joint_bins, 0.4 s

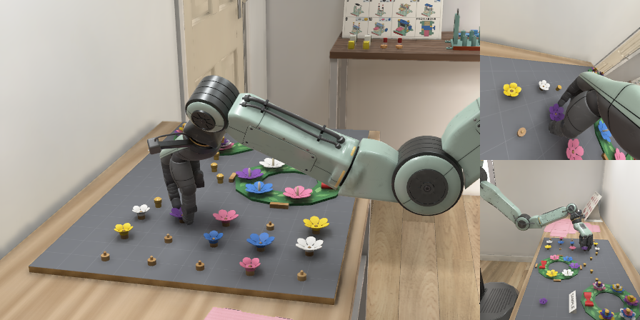R joints 3 39 74 -30 -87 47, 785 -131 41, 2 -3 -100, 57 -82 3, 25, tips 19 24 149, 20 85 150, 8 52 89, -14 48 79. Torso joints 544. Camera 461 947 550, 18 -92 -35, -98 -18 -3

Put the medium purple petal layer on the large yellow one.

128 128 127 128 129 128 46 128 128 127 128 126 127 128 128 127 128 128 127 128
